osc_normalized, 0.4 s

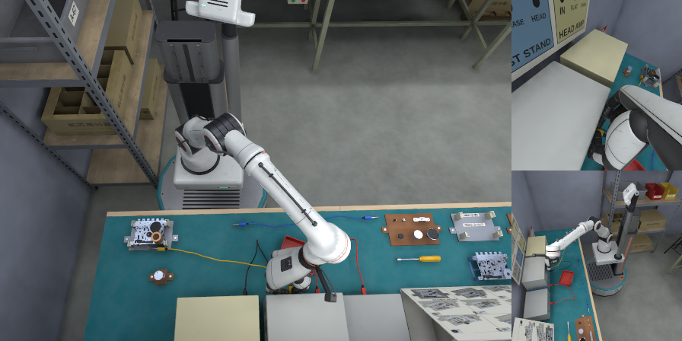R 632 344 129, 23 24 -94, 4 -97 -24, 0, tips 23 53 155, 26 79 157, 9 64 89, -14 62 79, -31 60 72. Base. Camera 731 223 1164, -44 1 -90, 1 100 1

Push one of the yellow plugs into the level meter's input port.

[0.007, 0.005, 0.005, 0.000, 0.000, 0.000, 1.00, -0.024, -0.061, 0.037, -0.007, 0.044, 0.031, 0.000, 0.000, 0.000, 0.000, 0.000, 0.000, 0.000, 0.000, 0.000, 0.000, 0.000, 0.000]
